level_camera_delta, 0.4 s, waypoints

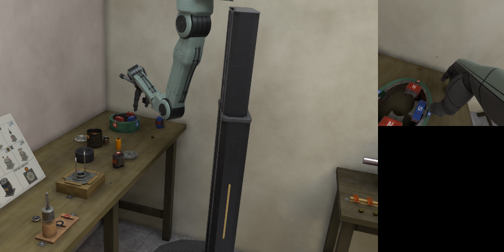R -224 694 2082, -15 98 10, 56 0 83, 48, tips 20 10 149, 20 102 150, 8 52 89, -13 48 80. Base. Camera 828, 2 36 93, 100 -6 0

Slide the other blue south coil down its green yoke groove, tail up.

R550502531470505457499t501500500i501501500m500500500r500500500 B500500500
